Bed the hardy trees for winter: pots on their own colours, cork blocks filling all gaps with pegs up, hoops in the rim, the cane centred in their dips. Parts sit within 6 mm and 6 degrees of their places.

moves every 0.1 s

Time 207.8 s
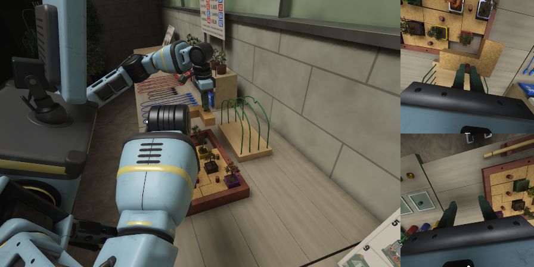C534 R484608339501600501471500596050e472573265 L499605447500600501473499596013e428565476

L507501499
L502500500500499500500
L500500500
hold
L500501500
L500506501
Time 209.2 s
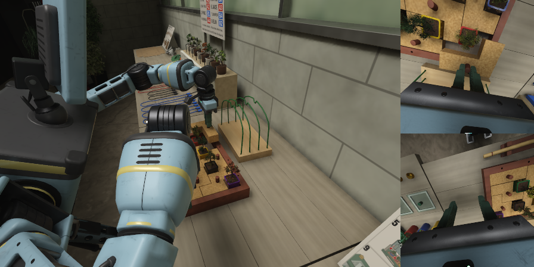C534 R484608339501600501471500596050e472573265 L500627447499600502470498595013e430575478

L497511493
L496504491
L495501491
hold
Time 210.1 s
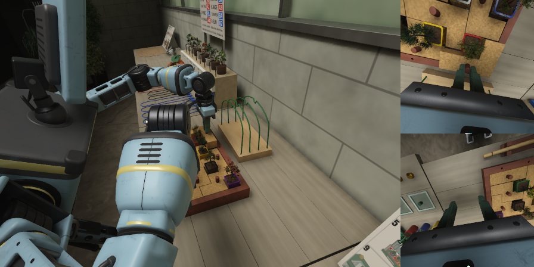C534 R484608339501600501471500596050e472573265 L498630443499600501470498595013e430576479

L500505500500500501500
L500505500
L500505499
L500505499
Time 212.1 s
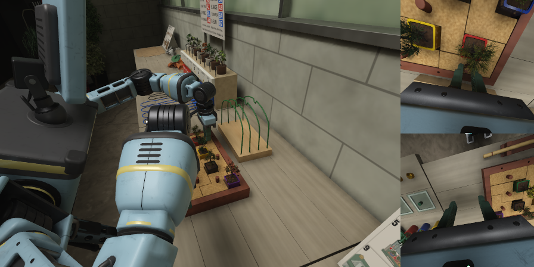C534 R484608339501600501471500596050e472573265 L498640443499600501470498595023e430581479

hold
hold
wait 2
L500495500
L500488500
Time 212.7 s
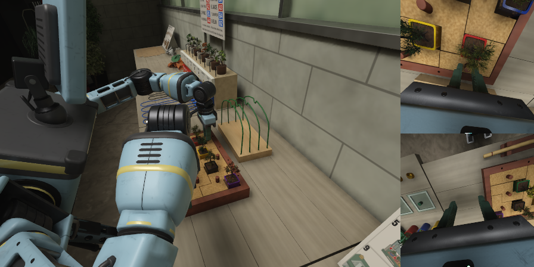C534 R484608339501600501471500596050e472573265 L498638443499600501470498595023e430581479

L500478500e498486498
L500470500
L500460500
L500454500
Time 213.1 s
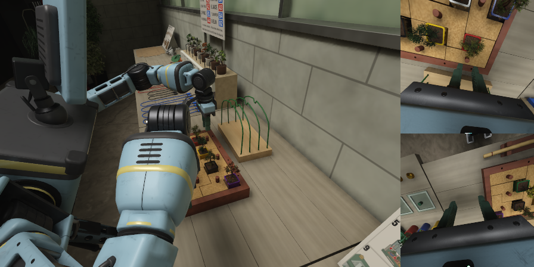C534 R484608339501600501471500596050e472573265 L498624443499600501470498595023e430575478

L500452500
L500452500e499476490
L499456500e498477490
L499461500e500483490
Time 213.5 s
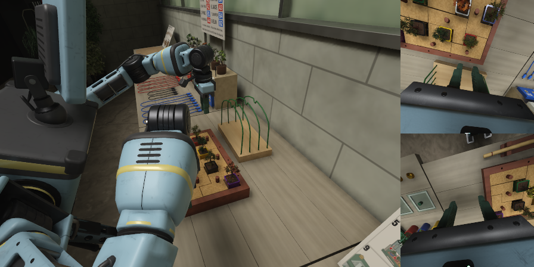C534 R484608339501600501471500596050e472572265 L498604443499600502470498595023e429565474

L500473500e499488492
L501483500
L500493500
hold
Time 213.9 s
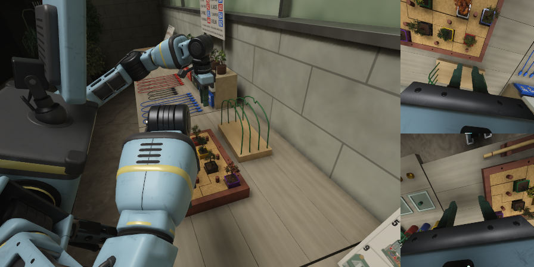C534 R484608339501600501471500596050e472573265 L498597443499600502470498595023e429561472

hold
hold
B504499500
B514494500
B527489500
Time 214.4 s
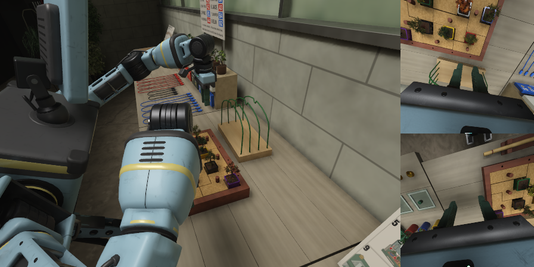C534 R487607339501600501471500596050e475573265 L501597443499600502470498595023e432561472

B539483500
B548480499
B553478499
B552478500
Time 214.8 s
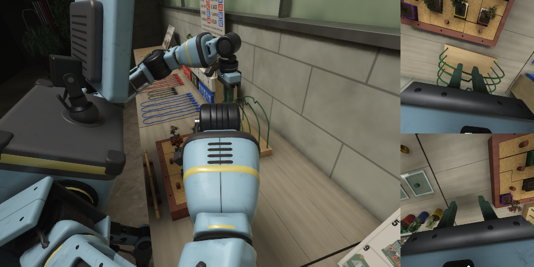C534 R511608337501600501471500596050e495573263 L525598441499600502470498595023e453561470

L500500500499500500500 B547481500
B537485500
B525490500
B510495500
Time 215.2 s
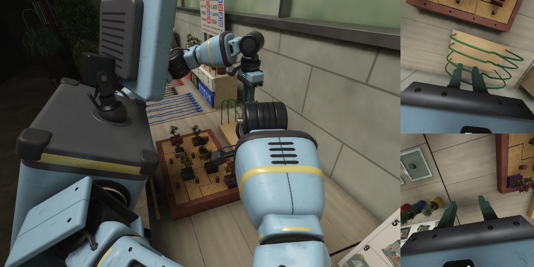C534 R527608336500600501471500596050e514573262 L541598440498600501470499595023e471561469

hold
hold
hold
hold
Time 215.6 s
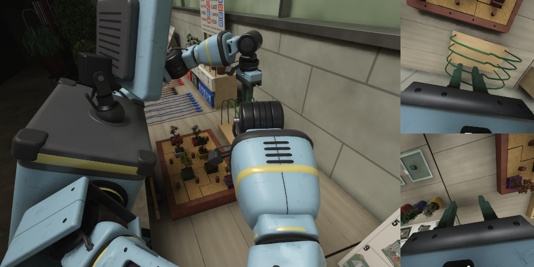C534 R526608335501600501471500596050e514573262 L540597440499600501470499595023e471561468

hold
L500500500
hold
hold
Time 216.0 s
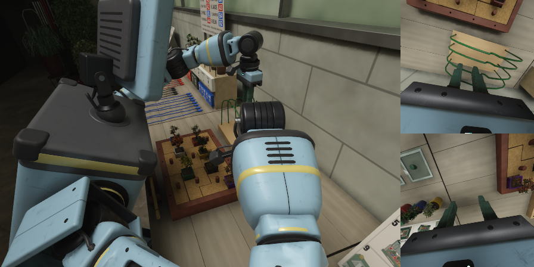C534 R526608335501600501471500596050e514573262 L540597440499600501470499595023e471561468

hold
R502500494 L499500501500496500496
R504500486 L497499502500491500500
R508501476 L494499504501484500500
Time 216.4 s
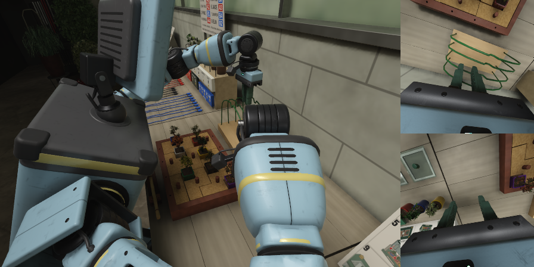C534 R527608331501600501471500596050e513573259 L539597441499600501461499592019e471561469

R511501470 L492499506501477500500
R510501473 L491499507500471501500
R506500482 L490499508500468501500e491495508
R503500492 L490499508500468501500e490494508
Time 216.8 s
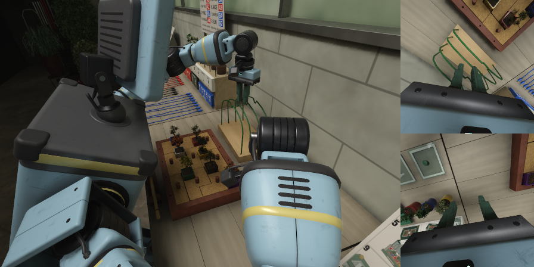C534 R531608321501600501471499596050e508577252 L535597444498600501426497567019e468560473

L490498509500468501500e490494508
L490499508500468501500
L490499508500468501500
L490499508501468501500
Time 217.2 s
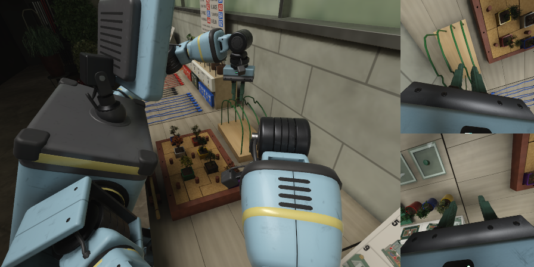C534 R531608321501600501471500596050e507577251 L531596448497600500403497525019e464558476

L490499508501468501500
L490499507500470501500
L492499507499473501500e490495506
L494500505500481501500
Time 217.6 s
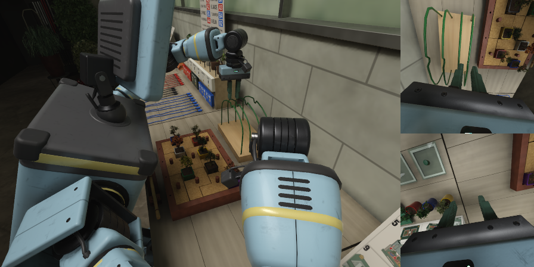C534 R531608321501600501471500596050e507577251 L528596450496600499401496486019e460557480

L496499502500488500500
hold
L500500501500499500500
hold
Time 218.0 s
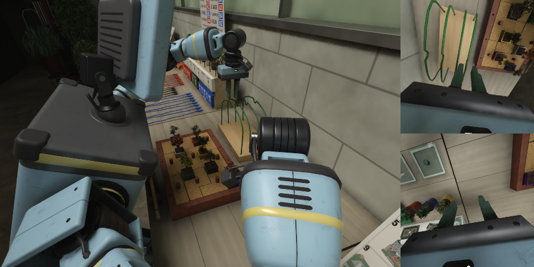C534 R531608321501600501471500596050e507577251 L527596451496600499403496475019e458556481

L500500500
L500501499
L499505500
L498510500500500499500
L497515501501499499500
